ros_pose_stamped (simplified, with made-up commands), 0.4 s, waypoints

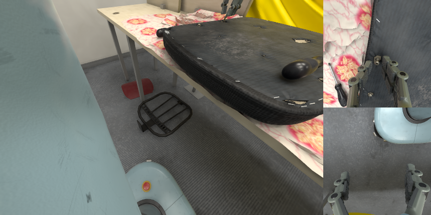R 217 -241 589, 0 0 -100, 0 100 0, 104. L 677 402 840, 0 0 -100, -3 -100 0, 22. Camera 123 63 944, 34 52 -78, 83 -55 0
right_pose: {position: {x: 0.2170, y: -0.2414, z: 0.5885}, orientation: {x: 0.000, y: 1.000, z: 0.000, w: 0.000}}
right_gripper: {position: 0.1040}
left_pose: {position: {x: 0.6771, y: 0.4022, z: 0.8403}, orientation: {x: -1.000, y: 0.016, z: -0.001, w: 0.002}}
left_gripper: {position: 0.0225}

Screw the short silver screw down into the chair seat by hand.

right_pose: {position: {x: 0.2169, y: -0.2412, z: 0.5885}, orientation: {x: 0.000, y: 1.000, z: 0.000, w: 0.000}}
left_pose: {position: {x: 0.6789, y: 0.4024, z: 0.8279}, orientation: {x: -1.000, y: 0.016, z: -0.005, w: 0.000}}
left_gripper: {position: 0.0196}
